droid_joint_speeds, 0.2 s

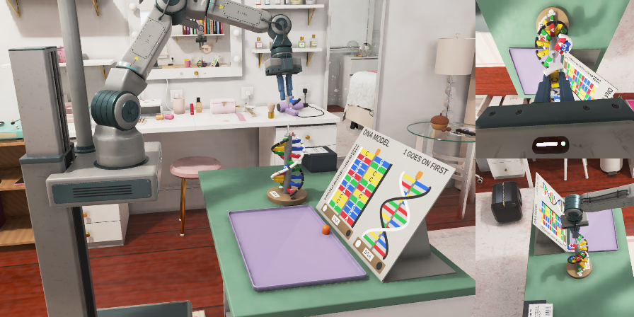R joints -50 36 -55 87 12 68 79, 591 69 1097, 5 -30 -95, 99 15 0, 13. Torso joints 533. Base. Camera 259 -1268 1319, 12 95 -30, 99 -13 -2

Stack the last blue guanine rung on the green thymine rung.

[0.00, 0.12, 0.09, 0.25, 0.08, -0.33, 0.03, 1.00, 0.001, 0.000, 0.000, 0.00]
